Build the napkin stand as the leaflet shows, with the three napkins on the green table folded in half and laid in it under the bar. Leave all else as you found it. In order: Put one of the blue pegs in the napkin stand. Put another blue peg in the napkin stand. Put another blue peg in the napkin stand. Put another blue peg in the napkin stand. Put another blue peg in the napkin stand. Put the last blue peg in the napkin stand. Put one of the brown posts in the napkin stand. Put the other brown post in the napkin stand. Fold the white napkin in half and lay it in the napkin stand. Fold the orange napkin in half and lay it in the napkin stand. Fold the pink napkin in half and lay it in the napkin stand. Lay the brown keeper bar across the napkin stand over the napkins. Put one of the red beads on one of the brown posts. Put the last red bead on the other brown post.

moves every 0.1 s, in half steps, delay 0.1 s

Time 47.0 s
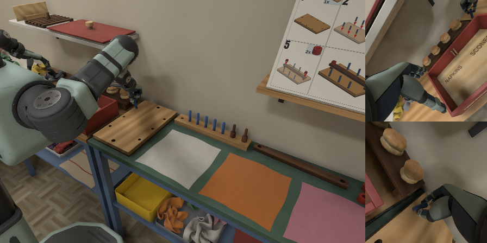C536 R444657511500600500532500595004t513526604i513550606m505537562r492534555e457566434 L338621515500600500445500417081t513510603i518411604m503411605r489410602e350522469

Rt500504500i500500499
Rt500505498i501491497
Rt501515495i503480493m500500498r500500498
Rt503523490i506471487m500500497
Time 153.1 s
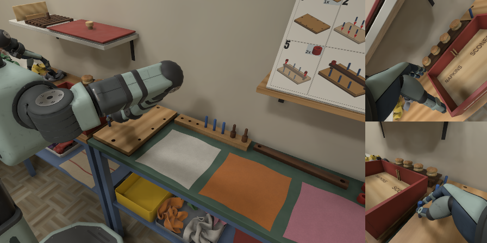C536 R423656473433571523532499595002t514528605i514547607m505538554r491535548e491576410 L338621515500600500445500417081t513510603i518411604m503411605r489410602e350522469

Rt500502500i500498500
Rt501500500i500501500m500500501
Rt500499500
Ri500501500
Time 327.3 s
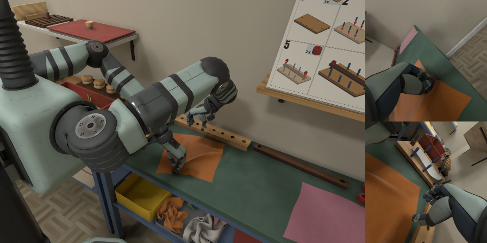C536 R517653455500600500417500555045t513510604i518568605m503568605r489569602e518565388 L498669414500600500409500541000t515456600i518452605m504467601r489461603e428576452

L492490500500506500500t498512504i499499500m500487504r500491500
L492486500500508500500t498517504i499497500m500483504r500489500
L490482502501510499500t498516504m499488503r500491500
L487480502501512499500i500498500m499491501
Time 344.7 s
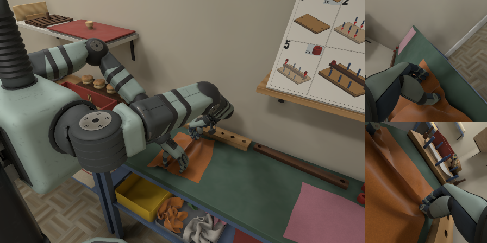C536 R517671457500600501411499546000t513537602i514547606m504545604r489540602e515584394 L496670414499600500409499542050t513492604i518429605m504429605r489429602e428574452

hold
L497500500
L497504500
L497508500
L500508500
L497508500
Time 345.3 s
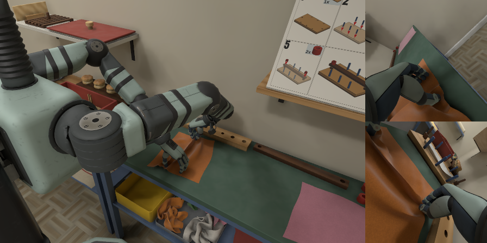C536 R517671457500600501411499546000t513537602i514547606m504545604r489540602e515584394 L496671414500600500409500542050t513493604i518429605m504430605r489429602e428575451

hold
Lt500499500
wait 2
L496508501500498500500t500496500i500503500m500503500r500503500
Lt500494500i500505500m500505500r500505500
Li500505500r500505500
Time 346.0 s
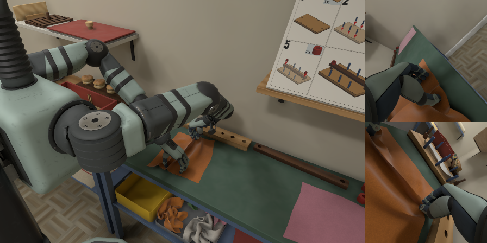C536 R517671457500600501411499546000t513537602i514547606m504545604r489540602e515584394 L496671414500600500409500541050t513493604i518431605m504431605r489430602e428575452

L497506500i500505500r500505500
Lt500499500i500505500m500505500r500505500
Li500505500r500505500
Li500505500m500505500r500505500
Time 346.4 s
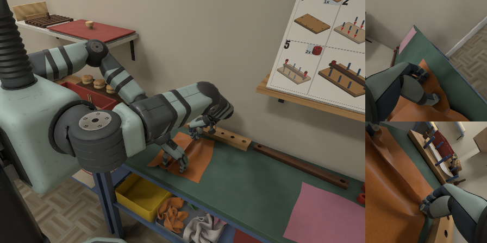C536 R517671457500600501411499546000t513537602i514547606m504545604r489540602e515584394 L496671414500600500409500541046t512493604i518433605m504434605r489437602e428575451

L494508503i500505500r500505500
Li500505500m500505500r500504500
Lm500505500r500504500
Li500501500m500505500r500504500
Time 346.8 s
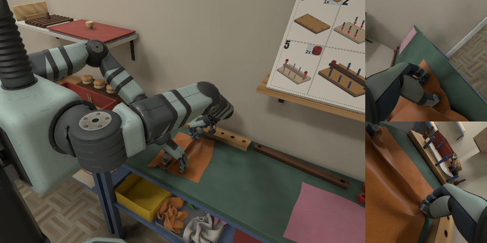C536 R517671457500600501411499546000t513537602i514547606m504545604r489540602e515584394 L496671414501600499409501541045t513493604i518434606m504439605r489442602e428575452

L493508502m500505500r500504500
Lm500505500r500504500
Li500501500m500505500r500504500
Lt500498500m500501500r500502500
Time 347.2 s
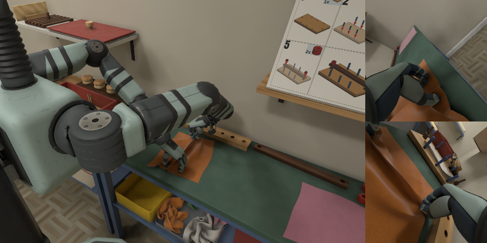C536 R517671457500600501411499546000t513537602i514547606m504545604r489540602e515584394 L496671414501600499409501541043t513493604i518433606m504442605r489447602e428575452

Lt501485499i500507499m500503499r500496500
Lt502472495i499514497m500507497
Lt503462490i499521495m500511496r500497500
Lt503465489i499519495m500510497r500502500
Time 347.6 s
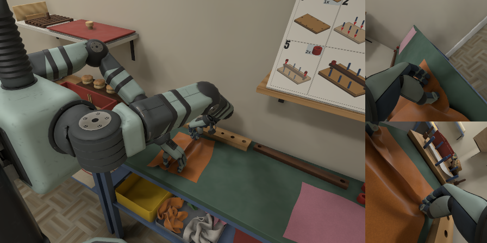C536 R516671457500600501411500546000t513537602i514547606m504545604r489540602e515584394 L495671414500600500409500541014t513474602i517446603m504449603r489444602e428575452

Lt502477491i500514496m500510498r500506500
Lt501490496i500509498m500509499r500508500
Li500510497m500507499r500508500
L496504501t498517508i500492504m500494504r500501500
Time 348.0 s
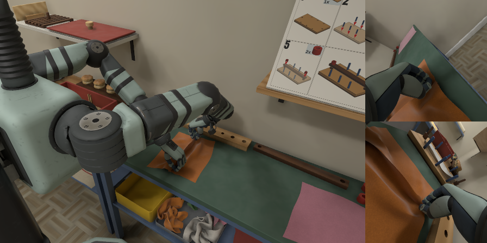C536 R517671457500600501411499546000t513537602i514547606m504545604r489540602e515584394 L496671414500600500409500541000t514458597i517453602m504460601r489452602e428576451

R497498500 L497500500500500500500t498513507i500495503m500496504r500501500
L497500500t499508506i500498503m500500503r500504500
Lt499500502i501500501
Lt499498501i501502501m500503501r500505500
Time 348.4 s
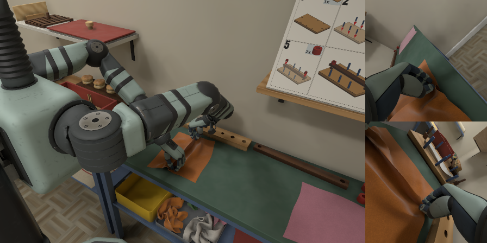C536 R517671457500600501411500546000t513537602i514547606m504545604r489540602e515584394 L496671414501600500409501541000t513467604i517452605m503458605r489455602e428575452

Lt499496500i500504500m500504500r500505500
Li500502500m500502500
L496502501t499504500i500497500m500489500r500493500
L497494500t499509499i500492500m500486498r500488500
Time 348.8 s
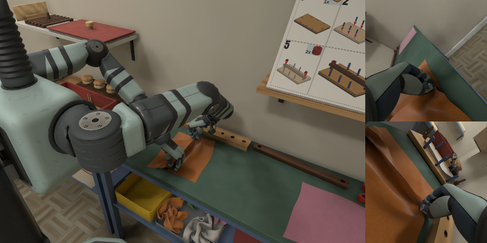C536 R516671457500600501411500546000t513537602i514547606m504545604r489540602e515584394 L496671414500600500409500541000t513466605i518454605m503459605r489458602e428575451

L497486500t499515499i500489500m500482499r500486500
R497498497 L497480500t500515499i500489500m500486500r501488500
L494480500t500510500i500490500r501491500
L493482502m500496501r500493500
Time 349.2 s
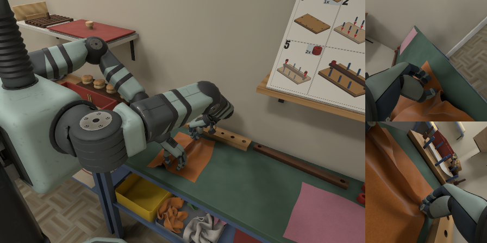C536 R517671457500600501411499546000t513537602i514547606m504545604r489540602e515583394 L495667414500600500409500541028t512482604i518441605m503440605r490442602e427572452

L493484502i500497500
L493488502
L493490502
L493490502
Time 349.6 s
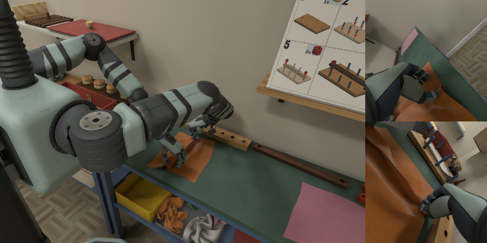C536 R517671457500600501411499546000t513537602i514547606m504545604r489540602e515583394 L494665415500600500409500541033t512484604i518438605m503438605r489438602e426570453

L496492501
hold
hold
Li500499500m500499500r500499500
L493502499500502500500t500502500i500498500m500497500r500497500
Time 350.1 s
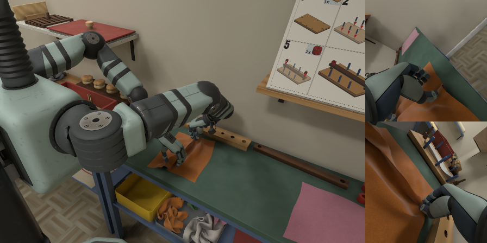C536 R517671457500600501411499546000t513537602i514547606m504545604r489540602e515583394 L494664415500600500409500541033t512484604i518438605m503438605r489438602e426569453

L490506499i500498500
L489510500500502500500
L489512500
L492512500
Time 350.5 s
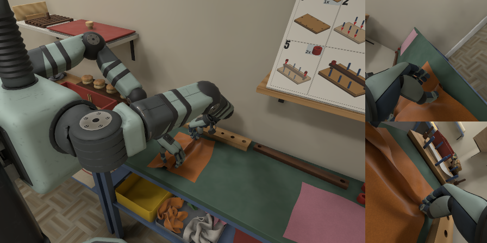C536 R517671457500600501411499546000t513537602i514547606m504545604r489540602e515583394 L492666415500600500409500542037t512485604i518436605m503436605r489435602e426570454

L496514499
L499514499
L497512500
L497508500
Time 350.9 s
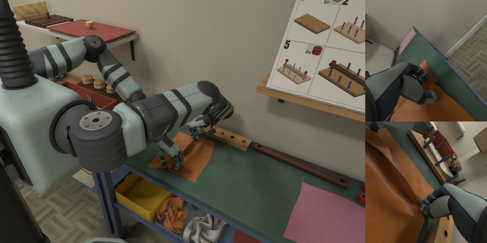C536 R517671457500600501411499546000t513537602i514547606m504545604r489540602e515583394 L492669415500600500409500542037t512485604i518436605m503436605r489435602e426572453

L497504500
L499502499
hold
hold
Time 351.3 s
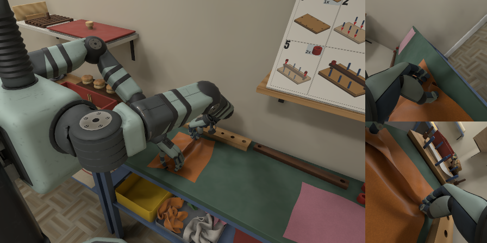C536 R517671457500600501411499546000t513537602i514547606m504545604r489540602e515583394 L492670415500600500409500542037t512485604i518436605m503436605r489435602e426573453

hold
hold
hold
L496498501
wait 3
L499500499
L499504499
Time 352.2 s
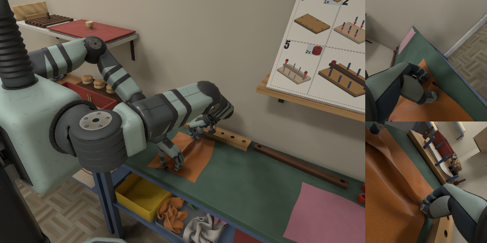C536 R517671457500600501411499546000t513537602i514547606m504545604r489540602e515583394 L492670415500600500409500542037t512485604i518436605m503436605r489435602e426573453

L497506500
L497504500
L497504500
hold
Lt501500501
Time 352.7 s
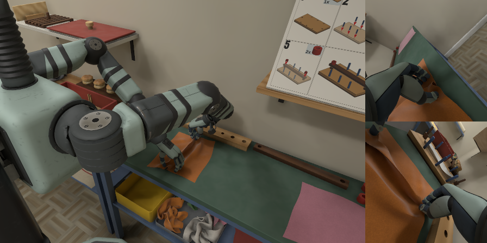C536 R517671457500600501411500546000t513537602i514547606m504545604r489540602e515583394 L492671415500600500409500542037t512486605i518437605m503436605r489435602e426574453

Li500499501
Lt501499501
Lt501504500i500495500m500496500r500496500
Lt501508500i500490500m500492500r500493500
Lt501513499i500485499m500490500r500490500
L494504500t501519499i499482498m500488500r500489500
Lt501523498i499481497m500485500r500489500
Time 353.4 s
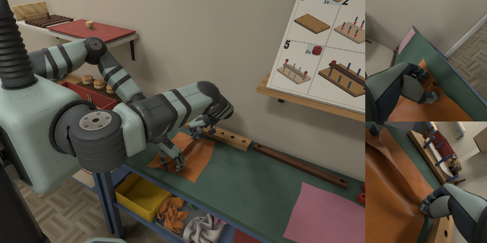C536 R517671457500600501411499546000t513537602i514547606m504545604r489540602e515583394 L493671415500600500409500542051t513490604i518425605m503428605r489427602e426574453

Lt501524496i500492500m500482499r500489500
L496504499t501521493m500478498r500491500
L499504499t500506499i501499501m500479498r500493500
L499504499t499496502m500483498r500495500
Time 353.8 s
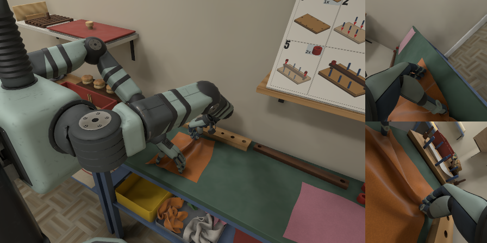C536 R516671457500600501411500546000t513537602i514547606m504545604r489540602e515584394 L492671415500600500409501542081t514518600i518413605m503411604r489414603e426574453

Lm500492499
L499502499t499495502m500505501
Lt500496501i500498499m500510502
L497504500t500496501m500510502
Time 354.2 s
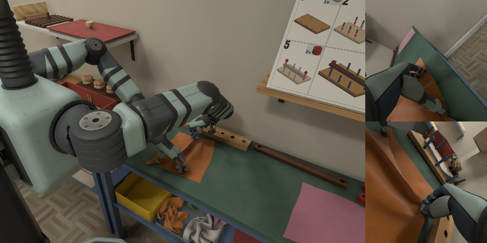C536 R516671457500600501411500546000t513537602i514547606m504545604r489540602e515583394 L492671415500600500409501542081t513513602i518412605m503402603r489410603e426574453

L497504500m500508502
Lt500497501m500508502
Lt500497501m500509502
Li500495498m500509502
Lt500497501m501510502
